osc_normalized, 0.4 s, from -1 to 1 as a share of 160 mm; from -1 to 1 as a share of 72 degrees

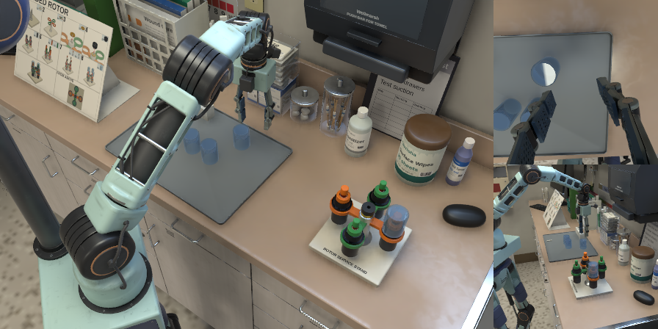R 462 358 152, -1 -1 -100, 71 -70 0, 63. Base. Camera 145 -570 1077, 20 63 -75, 94 -33 -3

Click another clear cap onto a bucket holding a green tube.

[-0.130, 0.288, -0.218, 0.002, -0.004, -0.012, 0.08, 0.000, 0.000, 0.000]
